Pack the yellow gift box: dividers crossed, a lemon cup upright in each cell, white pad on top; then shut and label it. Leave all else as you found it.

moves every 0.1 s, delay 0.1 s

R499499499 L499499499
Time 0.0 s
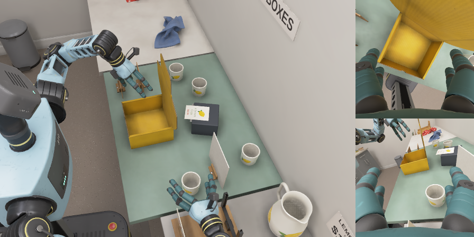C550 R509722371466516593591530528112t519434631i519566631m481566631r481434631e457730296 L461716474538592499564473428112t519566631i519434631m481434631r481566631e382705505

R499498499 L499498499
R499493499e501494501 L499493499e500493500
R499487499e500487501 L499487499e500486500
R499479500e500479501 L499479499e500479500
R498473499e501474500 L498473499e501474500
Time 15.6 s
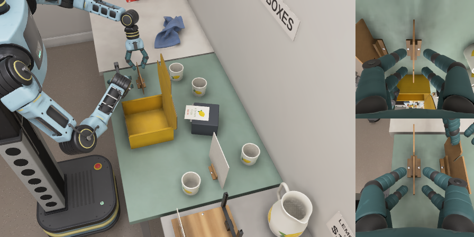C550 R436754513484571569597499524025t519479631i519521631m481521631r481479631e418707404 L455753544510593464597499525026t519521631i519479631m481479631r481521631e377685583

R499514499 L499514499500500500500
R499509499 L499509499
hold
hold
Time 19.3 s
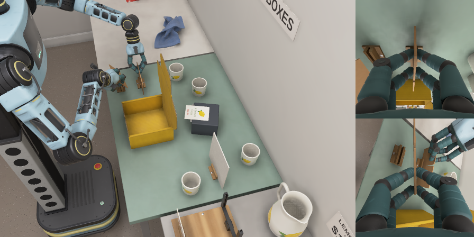C550 R435739506534563570548425545000t519495630i519507630m481506630r481494630e415705392 L454758544510593464597500525000t519506629i519494631m481493631r481506631e377686582

R494478476500487448500
R494477475500487447500
R495476475500486447500
R497476475500487448500e487487468
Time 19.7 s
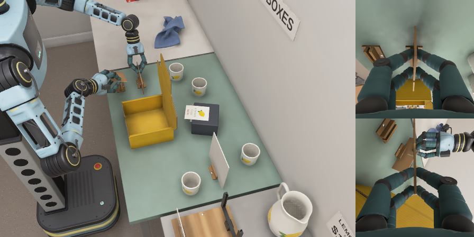C550 R434731499553539575495413549000t519495630i519507630m481506630r481494630e408703381 L454758544510593464597500525000t519506629i519494631m481493631r481506631e377686582

R499475475500487449500 L500497499
R503475477500487450500 L500486499
R507474480500487450500 L499474498
R514472483500487450500e515478484 L494465492498496502500
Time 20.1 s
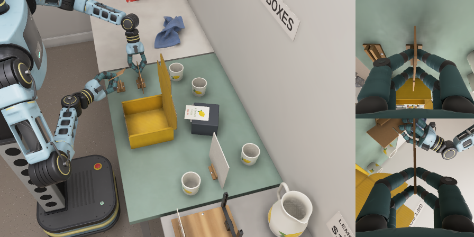C550 R435721491554507584439434545000t519495630i519507630m481506630r481494630e406697371 L455754544510593464597499525000t519506629i519494631m481493631r481506631e377685583

R520470487500487449500e525476490 L487463483496490504500
R527470492500487452500 L477469467491478509500
R529471496500489456500 L469477452487468513500
R525477500500491467500 L466480443484461515500
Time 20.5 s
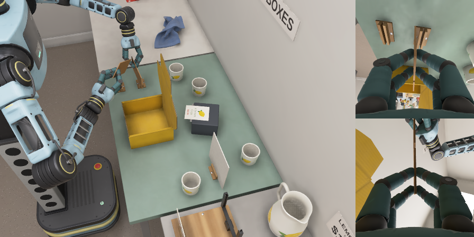C550 R444709488534479592406486532000t519495630i519507630m481506630r481494630e415689368 L447742532511590457586513550000t519506629i519494631m481493631r481506631e372682586

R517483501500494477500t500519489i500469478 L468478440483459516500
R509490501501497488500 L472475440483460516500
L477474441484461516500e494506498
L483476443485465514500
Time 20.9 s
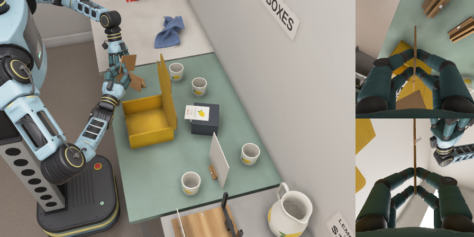C550 R447706488527474593404500528000t519495630i519507630m481506630r481494630e420686369 L437734512518584449549538579000t519506629i519494631m481493631r481506631e367683587

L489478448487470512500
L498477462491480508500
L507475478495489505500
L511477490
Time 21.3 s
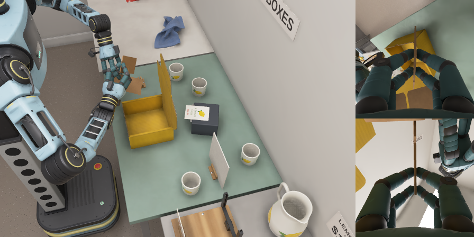C550 R447706488527474593404500528000t519495630i519507630m481506630r481494630e420686369 L437725499523581446525549583000t519506629i519494631m481493631r481506631e370688583

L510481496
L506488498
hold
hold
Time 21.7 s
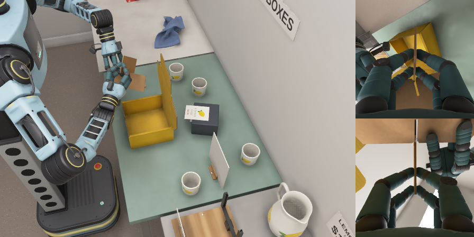C550 R447706488527474593404500528000t519495630i519507630m481506630r481494630e420686369 L440722499522581445525550583000t519506629i519494631m481493631r481506631e373688582

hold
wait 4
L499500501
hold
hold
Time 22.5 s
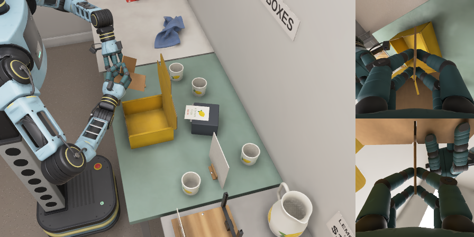C550 R447706488527474593404500528000t519495630i519507630m481506630r481494630e420686369 L440722499522581445525550583000t519506629i519494631m481493631r481506631e373688582

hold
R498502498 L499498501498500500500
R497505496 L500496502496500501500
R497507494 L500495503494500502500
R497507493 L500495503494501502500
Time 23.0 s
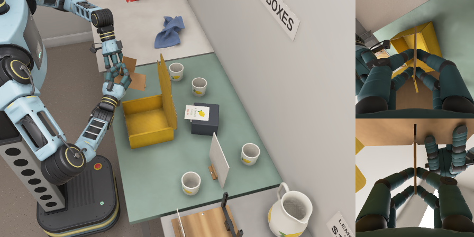C550 R447707487527474593404500528000t519494630i519507630m481507630r481494630e420686369 L440721499521579442524553581000t519506629i519494631m481493631r481506631e372687583

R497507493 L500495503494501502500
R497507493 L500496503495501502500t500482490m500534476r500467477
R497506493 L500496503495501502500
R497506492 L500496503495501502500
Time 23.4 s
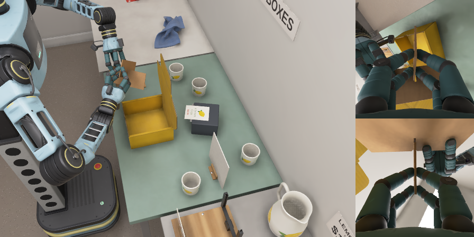C550 R446709485527474593404500528000t519495630i519507630m481506630r481494630e419686368 L440719500518575437524559577000t519506630i519494631m481493631r481505631e371687584

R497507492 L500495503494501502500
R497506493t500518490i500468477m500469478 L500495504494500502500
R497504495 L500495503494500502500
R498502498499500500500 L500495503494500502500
